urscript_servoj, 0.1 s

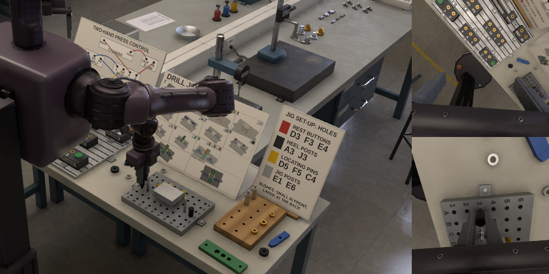R joints 81 31 -116 106 -62 -16 -102, 373 -112 61, 0 0 -100, 100 -9 0, 15. L joints 166 49 -136 124 -83 45 -172, 367 250 453, 0 0 -100, 64 -77 0, 110. Torso joints 876. Base. Camera -858 -992 1274, 73 39 -57, 52 -85 8
servoj([1.4134, 0.5406, -2.0238, 1.8555, -1.0905, -0.2760, -1.7742]) # right
rq_move(221) # right
servoj([2.8941, 0.8536, -2.3730, 2.1622, -1.4529, 0.7915, -3.0019]) # left
rq_move(0) # left
set_torso([0.876])
set_base([0.000, 0.000, 0.0000])

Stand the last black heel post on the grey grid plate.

servoj([1.3965, 0.5336, -2.0320, 1.8353, -1.0740, -0.2853, -1.7875]) # right
rq_move(237) # right
set_base([0.000, 0.000, -0.0001])
